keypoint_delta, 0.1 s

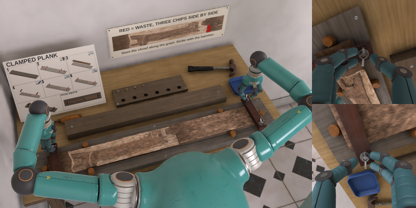R 448 1302 1142, 1 100 -1, -100 1 -1, 22, tips 0 -20 145, 12 19 147, -12 19 147. L -444 1310 865, -1 100 -2, 11 2 99, 22, tips 0 20 146, 12 -19 147, -12 -19 146. Base. Camera 1376, 0 77 64, 100 0 0

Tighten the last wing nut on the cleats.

R500511500504500500495500500t500500500i500500500m500500500 L500506500500500504500500496t500500500i500500500m500500500 B500500500
